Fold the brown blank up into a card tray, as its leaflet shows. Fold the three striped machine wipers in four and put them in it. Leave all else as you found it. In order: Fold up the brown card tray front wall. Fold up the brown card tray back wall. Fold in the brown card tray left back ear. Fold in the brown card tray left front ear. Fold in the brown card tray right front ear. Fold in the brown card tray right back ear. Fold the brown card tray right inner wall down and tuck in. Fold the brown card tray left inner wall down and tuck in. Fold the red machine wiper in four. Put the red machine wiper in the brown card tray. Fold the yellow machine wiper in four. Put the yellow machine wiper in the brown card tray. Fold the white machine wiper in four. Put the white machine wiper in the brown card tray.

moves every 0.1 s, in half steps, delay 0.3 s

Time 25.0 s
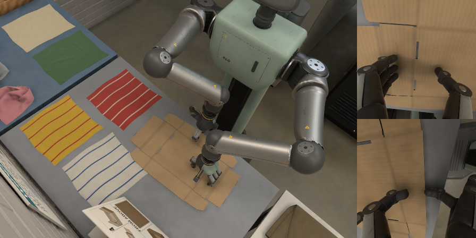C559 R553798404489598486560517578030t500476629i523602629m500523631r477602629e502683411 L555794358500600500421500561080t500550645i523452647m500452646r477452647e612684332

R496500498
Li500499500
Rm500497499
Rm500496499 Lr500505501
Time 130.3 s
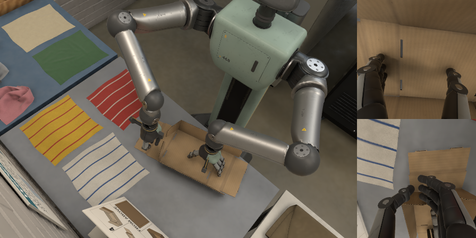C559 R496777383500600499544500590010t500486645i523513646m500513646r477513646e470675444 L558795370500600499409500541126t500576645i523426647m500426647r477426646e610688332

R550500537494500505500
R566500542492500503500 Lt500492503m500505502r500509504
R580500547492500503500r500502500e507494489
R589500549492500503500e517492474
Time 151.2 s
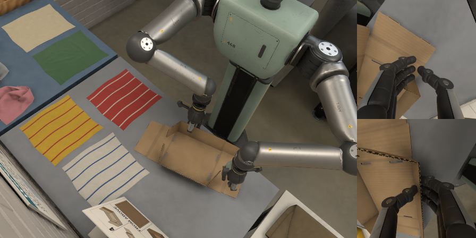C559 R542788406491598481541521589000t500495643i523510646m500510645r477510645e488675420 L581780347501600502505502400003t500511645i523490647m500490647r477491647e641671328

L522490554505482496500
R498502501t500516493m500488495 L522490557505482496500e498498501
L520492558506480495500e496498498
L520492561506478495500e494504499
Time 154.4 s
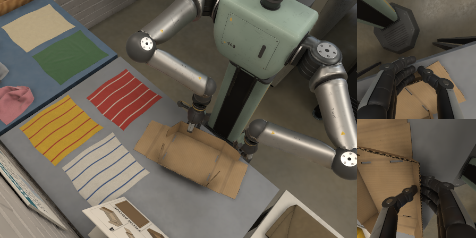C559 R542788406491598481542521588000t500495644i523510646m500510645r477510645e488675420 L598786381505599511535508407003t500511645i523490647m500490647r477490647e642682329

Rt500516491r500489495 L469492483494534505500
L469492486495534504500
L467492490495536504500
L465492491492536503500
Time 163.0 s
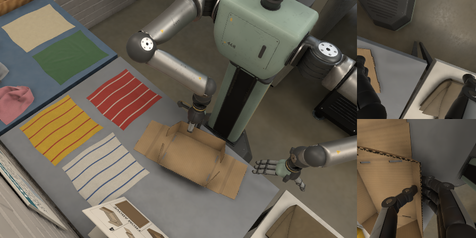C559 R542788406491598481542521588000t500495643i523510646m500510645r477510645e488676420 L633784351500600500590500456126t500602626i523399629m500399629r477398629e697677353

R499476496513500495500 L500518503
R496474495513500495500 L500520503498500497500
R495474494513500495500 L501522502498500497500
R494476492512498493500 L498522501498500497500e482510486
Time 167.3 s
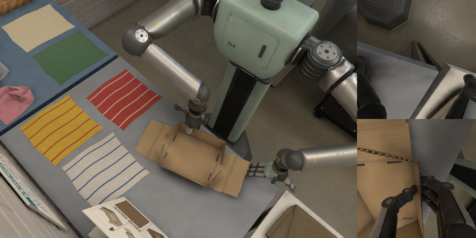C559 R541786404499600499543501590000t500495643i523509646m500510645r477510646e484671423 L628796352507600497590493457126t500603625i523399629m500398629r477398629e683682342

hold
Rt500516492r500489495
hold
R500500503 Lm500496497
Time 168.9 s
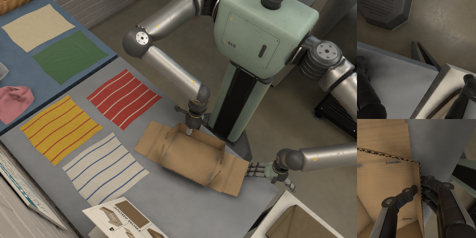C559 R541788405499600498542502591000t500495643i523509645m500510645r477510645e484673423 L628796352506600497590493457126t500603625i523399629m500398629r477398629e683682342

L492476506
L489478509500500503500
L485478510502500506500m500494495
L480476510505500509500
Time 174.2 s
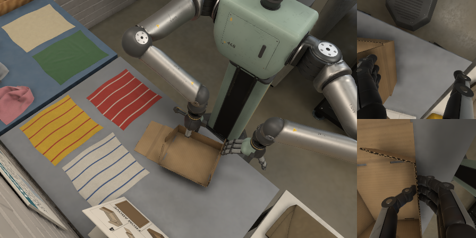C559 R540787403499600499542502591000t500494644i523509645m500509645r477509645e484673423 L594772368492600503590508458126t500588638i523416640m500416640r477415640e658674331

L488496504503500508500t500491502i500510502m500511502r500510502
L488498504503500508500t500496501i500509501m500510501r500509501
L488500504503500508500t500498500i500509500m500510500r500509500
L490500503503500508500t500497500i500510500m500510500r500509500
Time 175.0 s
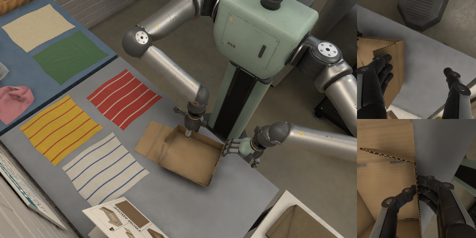C559 R540787403499600499542502591000t500494644i523509645m500509645r477509645e484673423 L590771368482598508589520459113t500570645i523439647m500440647r477439647e665676333

L488500504503500508500t500490500i500511500m500511500r500511500
L488500504503500508500t500490500i500511500m500511500r500511500
L489502506503500508500t500490500i500512500m500511500r500511500
L489500506503500508500t500489500i500505500m500505500r500505500
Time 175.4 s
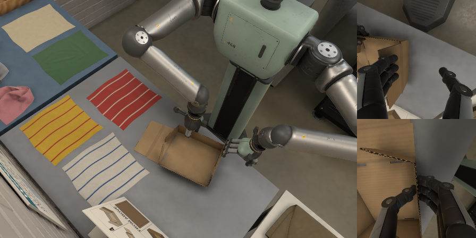C559 R540787403499600499542502591000t500494644i523509645m500509645r477509645e484673423 L587772369475596511587527459087t500558646i523454647m500454647r477454647e668677334

L488500504503500508500t500489500i500505500m500505500r500505500
L488498504503500508500t500489500
L488498504505500509500t500490500
L488498504505500509500t500500499
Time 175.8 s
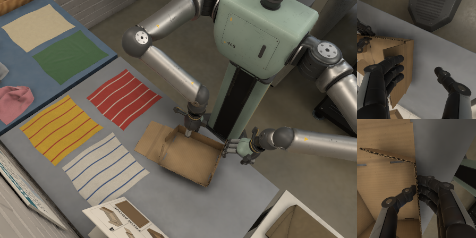C559 R540787403499600499542502591000t500494644i523509645m500509645r477509645e484673423 L584772370470594513586533460066t500548646i523465647m500465647r477465647e671678335

L488498504503500508500t500493498i500504499m500504499r500504499
L489496506t500485496i500509498m500509498r500509498
L489496506t500479496i500510498m500510498r500510498
Lt500499501i500496501m500496501r500496501
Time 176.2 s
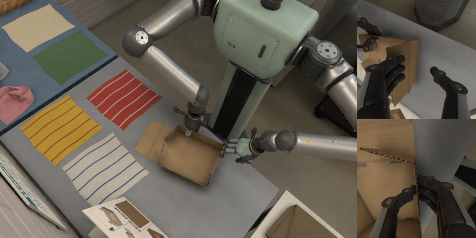C559 R540787403499600499542502591000t500494644i523509645m500509645r477509645e484673423 L582772370464592516583540461055t500540645i523467647m500467647r477467647e674679337

Li500491501m500491501
Li500489501m500489501r500490501
Li500492501m500492501
Li500494501r500499500
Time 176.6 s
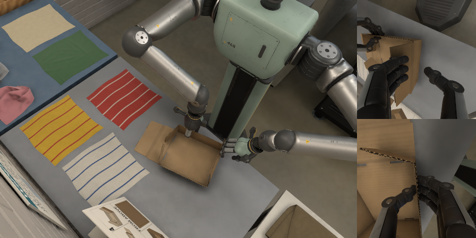C559 R540787403499600499543502591000t500494644i523509645m500509645r477509645e484673423 L580771371463591517583541461033t500525643i523475645m500475645r477475645e673679337

L498498504
Li500498500m500498500
hold
Li500499500m500499500
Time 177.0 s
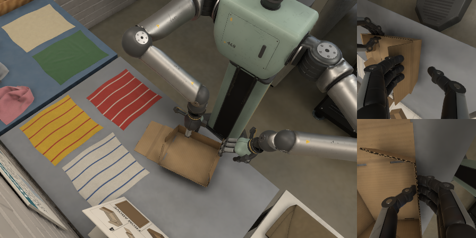C559 R540787403499600499542502591000t500494644i523509645m500509645r477509645e484673423 L580771371463591517583541462052t500534645i523465647m500465647r477466647e673679337

L492496503
L488494504i500499500m500500499
L485494507500498500500i500500499
L483496508i500499500
Rt500519490i500487494m500489495r500490496 L482500509i500499500m500499500
L480502510m500499501e471498489
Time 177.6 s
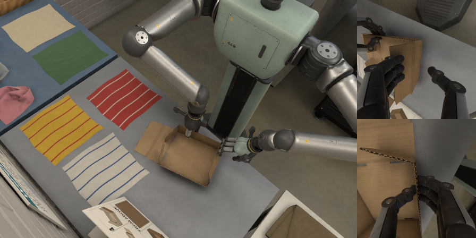C559 R540787403499600499542502591000t500494644i523509645m500509645r477509645e484673423 L579771371463591517583541461051t500534645i523466647m500466647r477467647e672679336

L479506512i500498501e470498488
L477508510
L480510510
L480512510i500497501r500498500
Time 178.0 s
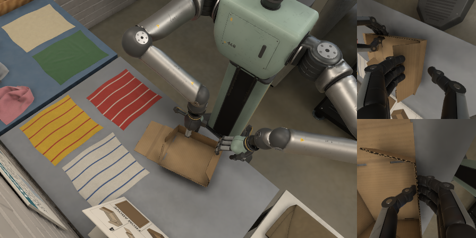C559 R540787403499600499543502591000t500494644i523509645m500509645r477509645e484673423 L576771373463591517583541462049t500534645i523468646m500467646r477468647e667679334

L482514509m500497501
L483516508i500496501
L486516508
L488518507500500500500
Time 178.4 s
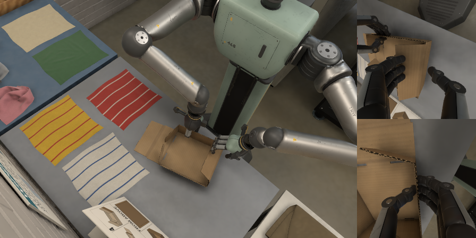C559 R540787402499600499542502591000t500494644i523509645m500509645r477509645e484673423 L572773374463591517583541462049t500534645i523468646m500468646r477468647e661680332

L489518506r500501500
L491516505i500496500
L492514506
L494514505m500499500
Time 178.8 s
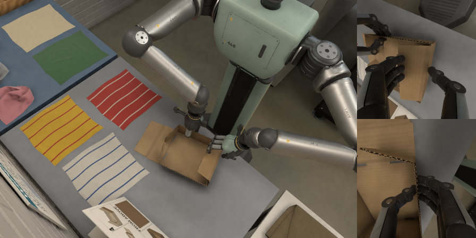C559 R540787402499600499543502590000t500494644i523509645m500509645r477509645e484673423 L569776376463591517583541462050t500534645i523467647m500467647r477466647e658683331

L495510504i500501500
L495506504i500501500m500500499
Lt500495499i500503500m500503500r500502500
Lt500493499m500504500r500503500
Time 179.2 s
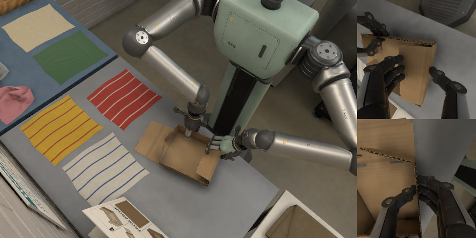C559 R540787403499600499542502591000t500494644i523509645m500509645r477509645e484673423 L568779376463591517583541462052t500536645i523464647m500466647r477467647e656684331

Li500503499
hold
hold
L495504504499500496500
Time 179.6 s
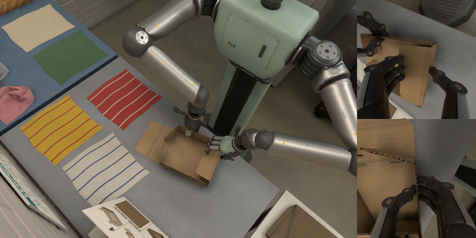C559 R540787403499600499542502591000t500494644i523509645m500509645r477509645e484673423 L568779376463591517583541462052t500536645i523465647m500467647r477468646e655685331

L495506504495500491500
R498510501 L494506505494500489500
L494506505495500487500
L494508505493500485500t500495499
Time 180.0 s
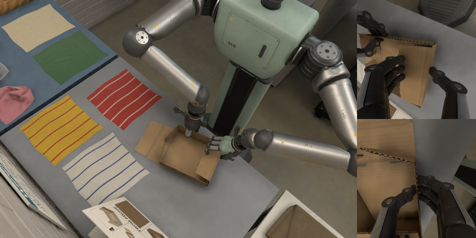C559 R540787403499600499542502591000t500494644i523509645m500509645r477509645e484673423 L568780376465592516584539462051t500536645i523468646m500467647r477468647e654685331

R498508501t500519489i500488495 L494508505493500485500i500499501m500502500r500501500
L494508505493500485500t500496500
L492510503492500483500t500497500m500501500
L492512503492500483500i500499500e433492499
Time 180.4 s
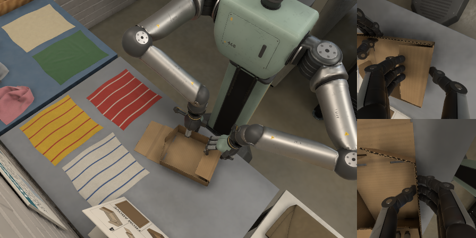C559 R540787403499600499542502591000t500494644i523509645m500509645r477509645e484673423 L567781376474596512587529460050t500536645i523468646m500468647r477469647e644684329

L492512503493500485500t500497500e437494504
L495512504493500485500r500499500e439498507
L495512504493498485500
L497516502495498487500t500493499i500501499r500500501
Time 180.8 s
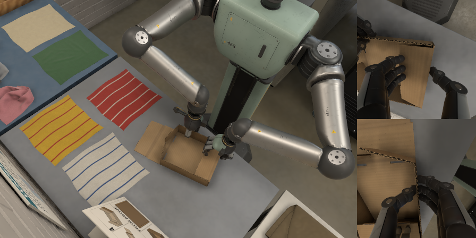C559 R540787402499600499542502591000t500494644i523509645m500509645r477509645e484673423 L567782377485599507590516459050t500536645i523466647m500469647r477469646e632682329

L497520502495500487500t500490499i500503500m500501501r500501501
Lt500486498i500504500m500503501r500502501
R498510501 Lt500484497i500504500m500503501r500502501
Lt500483497i500504500m500503501r500502501
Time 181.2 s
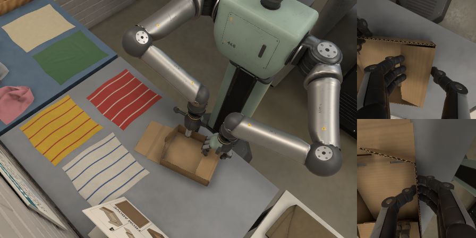C559 R540787403499600498543502590000t500494644i523509645m500509645r477509645e484673423 L566782377492600503591508459051t500538645i523467646m500470645r477471645e622681330

hold
hold
L503516500500500497500
L504510499502500503500
L504504499505500506500
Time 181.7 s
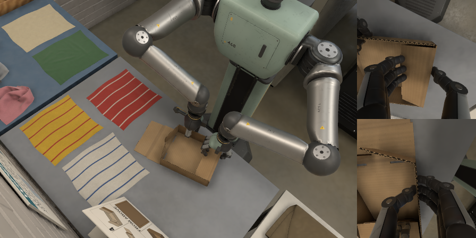C559 R540787403499600498542502591000t500494644i523509645m500509645r477509645e484673423 L566782377493600503591508459050t500539645i523467646m500471645r477472645e620681330

L504498499505500509500t500486498m500503500
R498508501 L503494500505500513500t500490498i500501500m500503500r500502500
L500490500508500517500t500494499i500498500m500501500
L500490503508500517500t500497499i500497500m500499500r500499500
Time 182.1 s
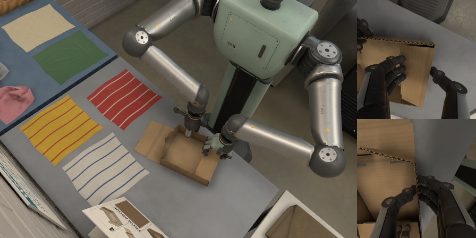C559 R540787402499600499542502591000t500495644i523509645m500509645r477509645e484673423 L567782377488599505590513459049t500536645i523469646m500469646r477470646e626681329

L501490504508500517500t500498499i500497500m500498500r500498500
L502494503507500515500t500499499i500497500
L501496502507500512500t500499500
L501498502503500508500m500498500r500498500
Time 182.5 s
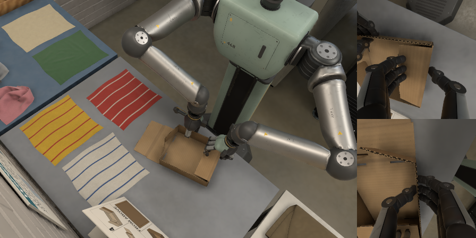C559 R540787402499600499543502590000t500495643i523509645m500509645r477509645e484673423 L567781376477597510588525460046t500534645i523469646m500471646r477471646e639683329

R498510501
Lt500498500
Lt500497499m500500501r500501500
Lt500496499i500501500m500501500
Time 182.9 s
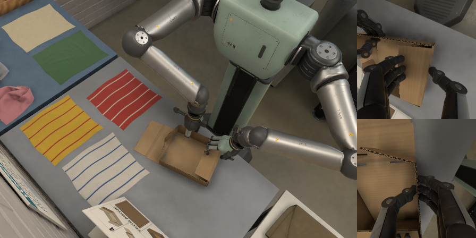C559 R540787402499600499543502590000t500495644i523509645m500509645r477509645e484673423 L568780376469594514585534461049t500536645i523466646m500469646r477469646e649684330

Lt500495499
Lm500502500r500502500
Lt500496500r500501500
Lt500497500m500501500
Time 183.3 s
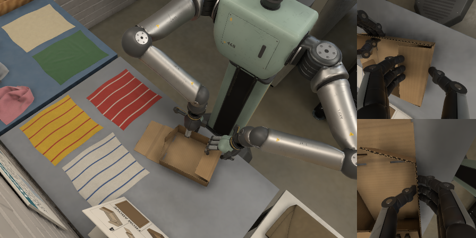C559 R540787402499600499543502590000t500495643i523509645m500509645r477509645e484673423 L568780376468594514585535461049t500535645i523466646m500469646r477469646e650684330

L497500502499500496500t500498500
L497500502497500492500i500499500r500500501
Rt500520489m500490496r500491497 L495502504495500491500t500499500
L495504504495500491500i500499501m500500501
L495504504495500491500r500499500
L495504504495500491500t500499500m500499500r500498500
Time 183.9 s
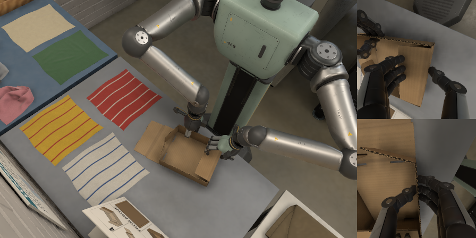C559 R540787402499600499543502590000t500495643i523509645m500509645r477509645e484673423 L568780376471595513586532461048t500535645i523467646m500469646r477470646e647684330

L495504504495500491500e458490498
L497506502495500491500
L497506502495500491500
L497506502495500491500
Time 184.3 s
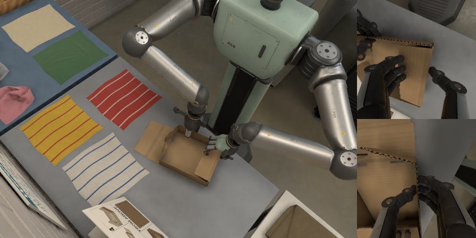C559 R540787402499600499543502590000t500495643i523509645m500510645r477510645e484673423 L567780376476596511588526460049t500535645i523466647m500469647r477470646e640683329

L497506502495500491500
L497506502495500491500t500498500
L497508502495498491500
L497508502495498491500
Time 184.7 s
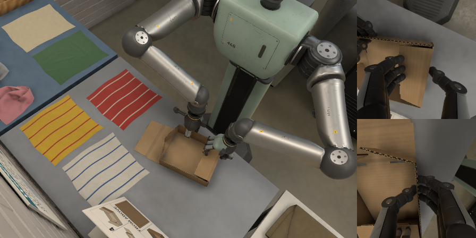C559 R540787402499600499543502590000t500495643i523509645m500510645r477510645e484673423 L567781376483598507589518459050t500535645i523466647m500468646r477469646e632682329

L497508502498500491500
L497508502498500491500t500497500m500501500
L497510502495500491500i500501500r500501500
L497510502495500491500
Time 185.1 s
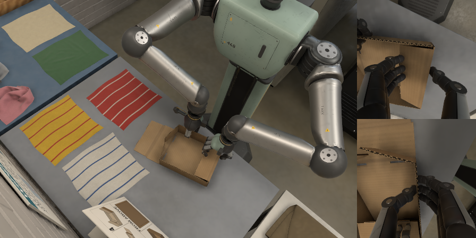C559 R540787402499600499543502590000t500495643i523509645m500510645r477510645e484673423 L567783377489599504590512459050t500536645i523466647m500468646r477469646e625681329

L497508502
Lr500500501
Lt500498500
hold
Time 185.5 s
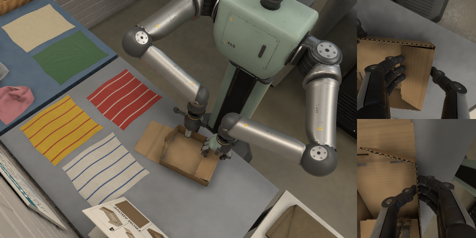C559 R540787402499600499543502590000t500495643i523509645m500510645r477510645e484673423 L567784377496600502591505459049t500536645i523466647m500469646r477469646e619682331

Li500499499m500499500r500499500
L500504503t500496499i500501500m500501500r500500499
L503508500t500487497i500505499m500505499r500504499
L507512499t500478494i500510498m500510498r500509498
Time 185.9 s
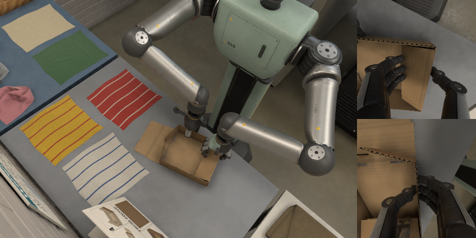C559 R540787402499600499543502590000t500495643i523509645m500510645r477510645e484673423 L567785377496600501591504459050t500536645i523466647m500469646r477470647e618682331

L509516498t500472491i500513497m500514497r500513497
L509516498
L507516499t500477493i500509499m500512498r500513498
L503516500i500508499m500511498r500511498
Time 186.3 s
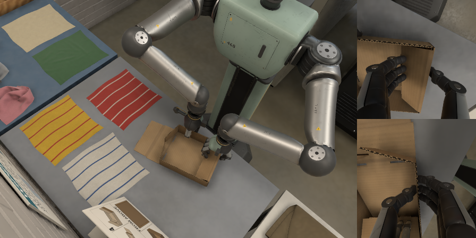C559 R540787402499600499543502590000t500495643i523509645m500510645r477510645e484673423 L567786376496600501591504459044t500532644i523471646m500471646r477471646e619682331

L500512503t500483496i500509499m500511498r500511498
Lt500484496i500508498m500510498r500511498
Lt500484496i500507498m500510498r500510498
Li500506499r500509498
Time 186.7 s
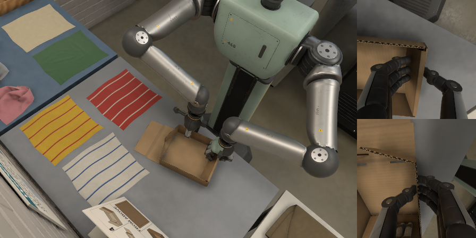C559 R540787402499600499543502590000t500495643i523509645m500510645r477510645e484673423 L570788375497600501591503459019t500518640i523481644m500482644r477482644e621684330

Lt500482493i500507498m500510497r500510497
R501508502 L495506504500500500500t500480492i500508498m500510496r500511496
L500504503t500479491m500511496
L501504502499500498500
L501502502i500508497
L501502502r500512495
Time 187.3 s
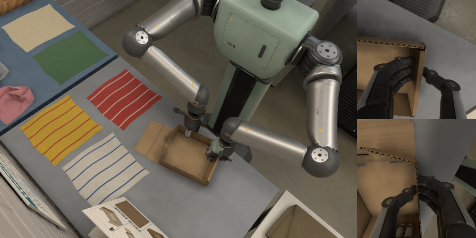C559 R540787402498600499543502590000t500495643i523509645m500510645r477510645e484673423 L570788375497600501591503459015t500517641i523485644m500485645r477485645e621684330

hold
hold
hold
hold
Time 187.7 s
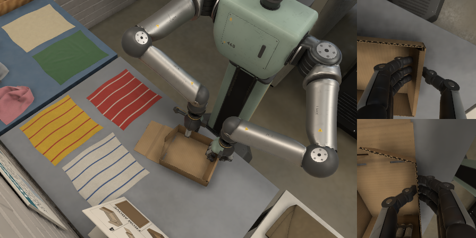C559 R540787402499600499543502590000t500495643i523509645m500510645r477510645e484673423 L571788375498600501591502458014t500516641i523485644m500484645r477484645e621684330

hold
Lt500481492i500509496m500512495
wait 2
L495506504t500490497i500505499m500506498r500506498
L492508506t500500499i500500501m500500501r500500501
R500510500 L489510509t500501500i500499500m500499500r500499500
L488516507
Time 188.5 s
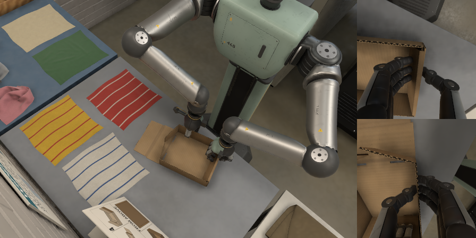C559 R540787402499600499543502590000t500495643i523509645m500510645r477510645e484673423 L571788375498600501591502458014t500516642i523485644m500484645r477484645e621684330

L489518506t500498500i500498500m500498500r500498500
Rt500521487m500489496r500489496 L494516505500500500500t500497499i500498500m500498500r500498500
R500508500 L495518504i500497500m500497500r500497500
L495518504t500495498i500497500m500497500
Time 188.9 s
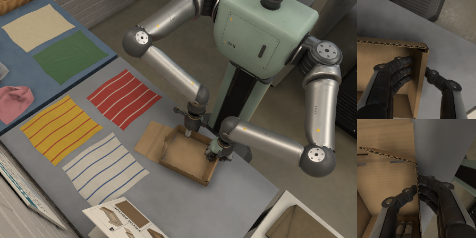C559 R540787403499600499543502590000t500495643i523510645m500510645r477510645e484673423 L570789375498600501591502459020t500521643i523484644m500484645r477483645e619685331

Lr500498500
L498506504t500493497
Lt500492497
Lt500491497
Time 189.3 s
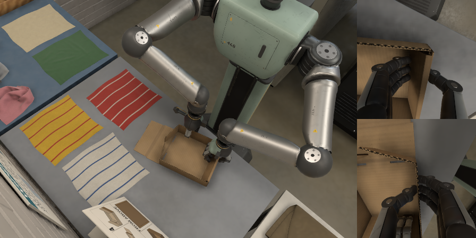C559 R540787402499600499543502590000t500495643i523510645m500510645r477510645e484673423 L569792375498600500591502458026t500524643i523481644m500480645r477480645e618687331

Lt500498501i500498502m500499501r500499501
L498502504t500488498i500505500m500506499r500506499
L501502502t500478492i500511497m500512496r500512496
L504502499t500473488i500514495m500514495r500514495
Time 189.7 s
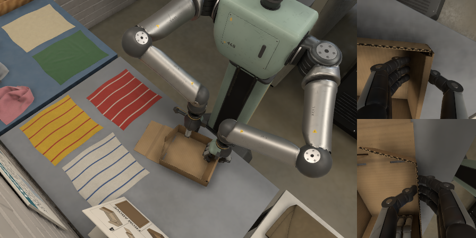C559 R540787402499600499543502590000t500495643i523510645m500510645r477510645e484673423 L569793375498600500591502458027t500523642i523479645m500479645r477479645e619687331

L504500499t500474488i500514495m500514495r500514495
L506498501i500513496r500514496
L506498501t500476489m500514496
L503498500i500513496m500514496r500514496
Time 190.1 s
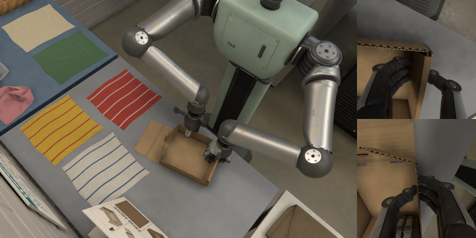C559 R540788402499600499543502590000t500495643i523510645m500510645r477510645e484673423 L570793375498600501591502459021t500520642i523482645m500482645r477482645e620687331

Lt500478490i500513496m500513496
Lt500478489m500512496r500512496
Lt500478489i500511496
Lt500480490m500509497r500509497
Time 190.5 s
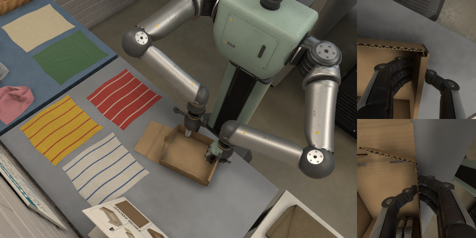C559 R540788402499600499543502590000t500495643i523510645m500510645r477510645e484673423 L571793375498600501591502458012t500515642i523486644m500486644r477486644e621687331

Li500509497
Lt500479490
Lm500509497r500510497
Lt500478489i500510496m500510497
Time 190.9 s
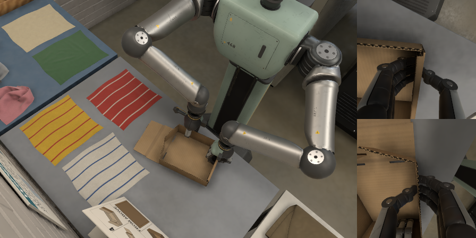C559 R540788403499600499542502591000t500495643i523510645m500510645r477510645e484673423 L571793374498600500591502458004t500512641i523491643m500490644r477490643e621687331

hold
hold
L497500505
L497502505
